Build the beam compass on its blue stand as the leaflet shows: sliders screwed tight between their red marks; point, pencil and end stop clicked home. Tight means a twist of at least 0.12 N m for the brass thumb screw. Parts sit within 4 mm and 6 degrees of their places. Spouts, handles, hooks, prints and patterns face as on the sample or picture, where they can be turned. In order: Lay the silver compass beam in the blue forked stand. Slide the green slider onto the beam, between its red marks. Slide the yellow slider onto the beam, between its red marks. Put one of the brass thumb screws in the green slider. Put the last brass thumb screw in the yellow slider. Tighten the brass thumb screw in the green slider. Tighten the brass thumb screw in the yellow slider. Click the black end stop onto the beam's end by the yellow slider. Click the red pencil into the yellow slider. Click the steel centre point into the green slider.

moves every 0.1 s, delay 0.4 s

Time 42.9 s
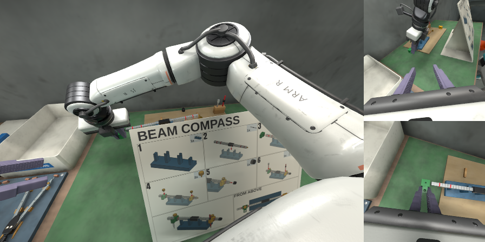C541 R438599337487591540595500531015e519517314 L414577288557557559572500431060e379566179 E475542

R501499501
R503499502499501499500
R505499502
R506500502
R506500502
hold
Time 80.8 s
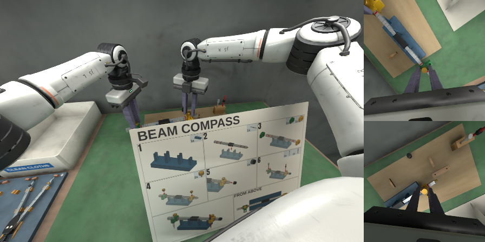C541 R509593366500600500595500468026e570515324 L451592347500600500488500401026e432531275 E475542

R500500500500446500500 L500500500500446500500
R499500500500445500500e501503500 L500500500500445500500
R501500500500445500500 L500500500500445500500
R500500500500445500500 L500500500500446500500
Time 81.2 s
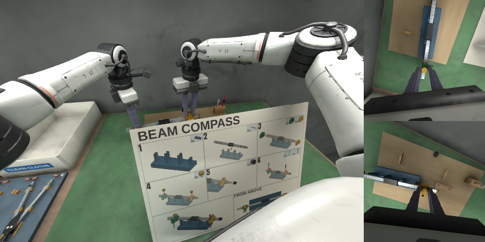C541 R509593366500600500588500548026e571518324 L452592347500600500565500424026e432531275 E475542

R500500500500445500500 L500500500500446500500
R500500500499446500500 L500500500500445500500
R500500500499446500500e500501500 L500500500500445500500
R500500500500445500500 L500500500500445500500
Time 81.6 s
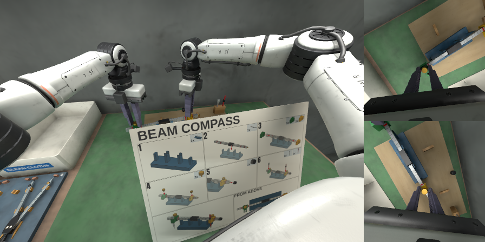C541 R509592366500600500524500597026e571519325 L451592347500600500600500496026e433531275 E475542

R500500500500445500500 L500500500500445500500
R500500500500445500500 L500500500500446500500
R500500500500449500500 L500500500500450500500
R500500500500469500500 L500500500500468500500
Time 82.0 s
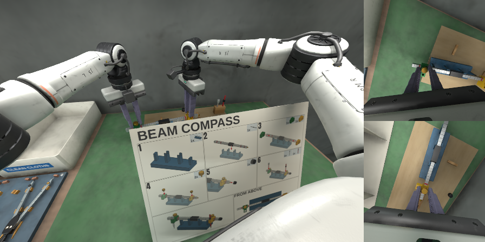C541 R509592366500600500446501584026e571521325 L452592347500600500571500571026e433531275 E475542

R500501500500489500500
R500500500
R500500500500500500474 L500500500500500500474
hold
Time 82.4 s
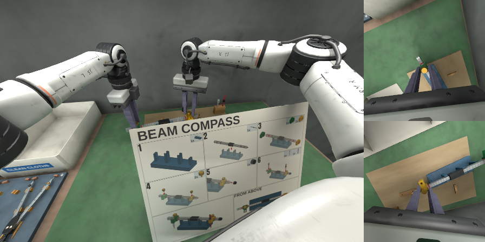C541 R509592366500600500402500518026e572523325 L452592347501600500499500600026e432531275 E475542

hold
hold
hold
hold
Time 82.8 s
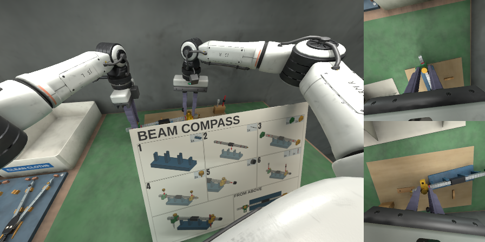C541 R509592366500600500400500508026e572523325 L452592347501600500488500599026e432531275 E475542

R500500500500504500500 L500500500500504500500
R500500500500523500500 L500500500500523500500
R500500500500543500500e499494499 L500500500500543500500
R500500500500553500500 L500500500500553501500
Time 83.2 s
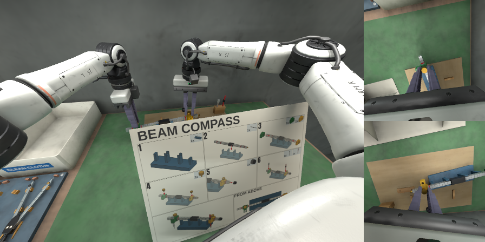C541 R509592366500600500400500509018e572523325 L452592347501600500488500599019e432531275 E475542

R500500500500555500500 L500500500500555501500
R500500500500555500500 L500500499500555500500
R500500500500554500500 L500500499500554500500
R500500500500554500500e499494499 L500500500500554500500
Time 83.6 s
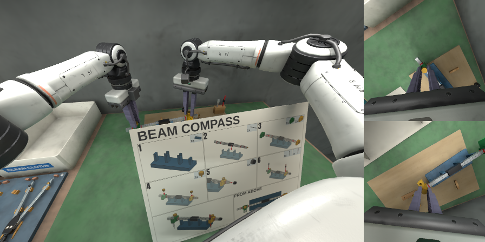C541 R509593366500600500413500550018e572523325 L451592347501600500532500595019e432531275 E475542

R500500500500555500500 L500500500499555500500
R500500500500555500500 L500500500499555500500
R500500500500555500500 L500500500500555500500
R500500500500555500500 L500500500500554500500
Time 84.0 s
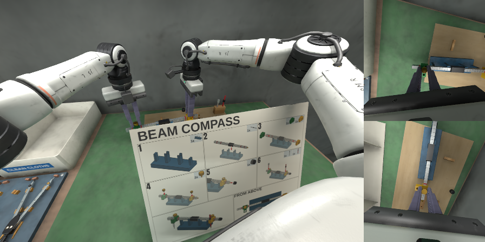C541 R509593366500600500478500598018e572521325 L452592347500600500591500541019e432531275 E475542

R500500500500554499500e498491497 L500500500500554499500
R500500500500554499500 L500500500500555500500
R500500500500555500500 L500500500500555500500
R500500500500555500500 L500500500500555500500
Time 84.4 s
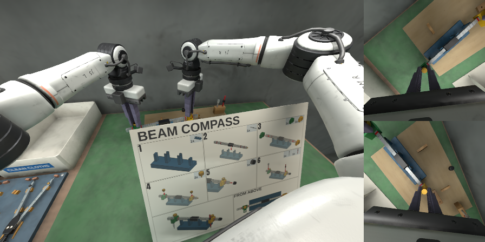C541 R509593366500600500557500582018e571520325 L451592347499600500592500461019e432531275 E475542

R500500500500555500500 L500500500500555500500
R500500500500554499500 L500500500500554500500
R500500499500554499500 L500500500500554500500
R500500500500555500500e497491498 L500500500500555500500
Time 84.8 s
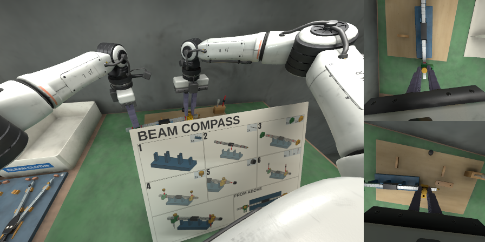C541 R509593366500600500599500514018e570516324 L451592347500600500534500406019e432531275 E475542

R500500500500555500500 L500500500500555500500
R500500500500555500500 L500500500500555500500
R500500500500555499500 L500500500500555500500
R500500500500554499500 L500500500500554500500
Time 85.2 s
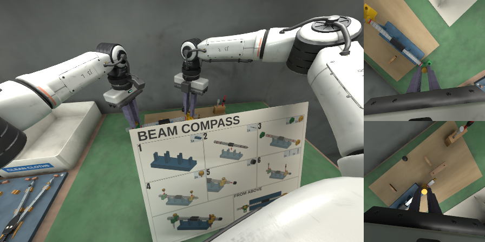C541 R509593366500600500578500437018e570515324 L451592347500600501454501411019e431531275 E475542

R500500500500550500500 L500500500500550500500
R500500500500532500500 L501500500500532500500
R500500500500512500500
L500500500500502500500
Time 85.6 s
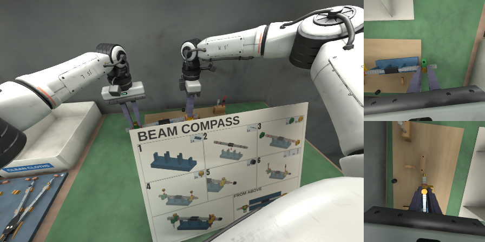C541 R509593366500600500506500400018e568511323 L451592347501600501403501474019e431531275 E475542

hold
hold
R500500500500500500510 L500500500500500500510
R500500500500500500508 L500500500500500500507
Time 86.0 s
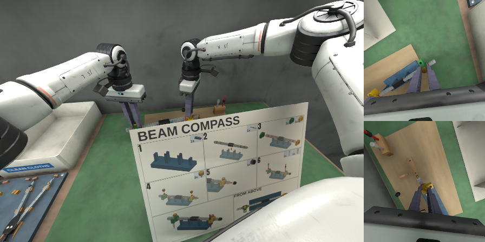C541 R509593366500600500468500405018e568510322 L452592347501600500401501512019e431532275 E475542

hold
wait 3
R500500500500496500500 L500500500500496500500
R500500500500477500500 L500500500500477500500
R500500500500457500500 L500500500500457500500
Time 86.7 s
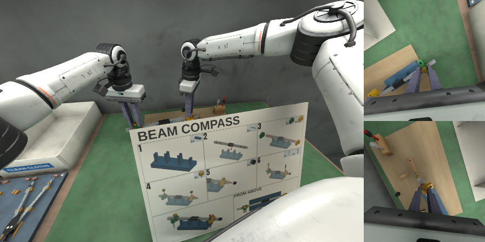C541 R509593366500600500468500405018e568510322 L452592347501600500401501512026e431532275 E475542

R500500500500447500500e502505501 L500500500500447500500
R500500500500445500500 L500500500499445500500
R500500500500445500500 L499500500499445500500
R500500500500446500500 L500500500500446500500
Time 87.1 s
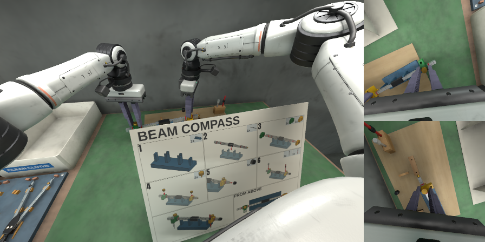C541 R509593366500600500482500402026e568511322 L452593347501600500400501498026e431532275 E475542

R500500500500446500500 L501500500500446500500
R500500500500445500500 L500500500500445500500
R501500500500445500500e502503501 L500500500500445500500
R500500500500445500500 L500500500500446500500
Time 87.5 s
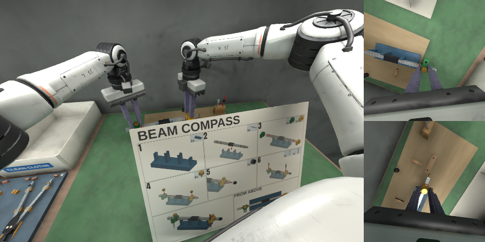C541 R509592366500600500559500419026e569513323 L451592347500600500433500426026e432531275 E475542

R500500500500445500500 L500500500500445500500
R500501500499446500500 L500501500500445500500
R500500500499446500500 L500500500500446500500
R500500500500445501500 L500500500500446500500
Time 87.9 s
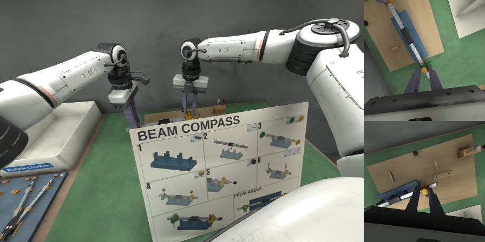C541 R509593366500600500599500488026e570516324 L452592347500600500509500400026e432531275 E475542

R500500500500445501500e502502500 L500500500500445500500
R500500500500446500500 L500500500500445500500
R499500500500446500500 L500500500500445500500
R500500500500445500500 L500500500500445500500
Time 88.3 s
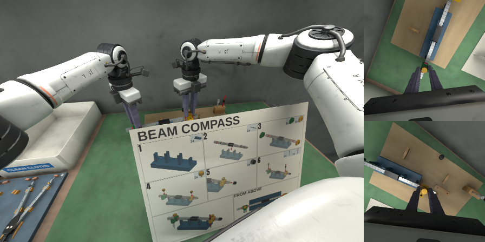C541 R509593366501600499576500565026e570519325 L452593347500600500579500438026e432531275 E475542

R500500500500445500500 L500500500500446500500
R500500500500445500500 L500500500500446500500
R500500500500445500500e501501500 L500500500500445500500e501504502
R500500500500446500500 L500500500499445500500
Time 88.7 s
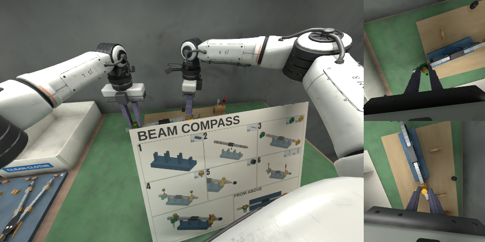C541 R509592366500600500504500600026e571520325 L452592347500600500599500517026e432531275 E475542

R500500500500446500500 L500500499499445500500
R500501500499449500500 L500500499500449501500
R500500500500468500500 L500500500500469500500
R500500500500489500500 L500500500500489500500
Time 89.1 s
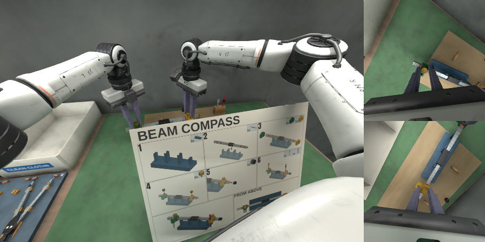C541 R509593366500600500429500570026e572522325 L452592347500600500555500584026e432532275 E475542

hold
R500500500500500500474 L500500500500500500474
hold
hold
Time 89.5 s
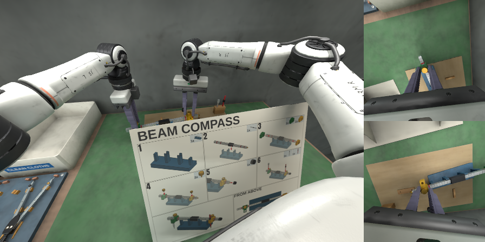C541 R509593366500600500401500510026e572524325 L451592347500600500490500600026e432532275 E475542

hold
hold
hold
R500500500500504500500 L500500500500504500500
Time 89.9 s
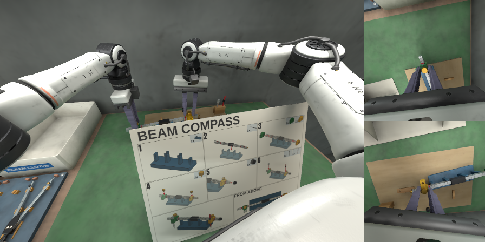C541 R509593366500600500400500508026e572524325 L451592347500600500488500599026e432532275 E475542

R500500500500523500500 L500500500500523500500
R500500500500543500500e499494499 L500500500500544500500
R500500500500553499500 L500500500500553500500
R500500500500555500500 L500500500500554500500
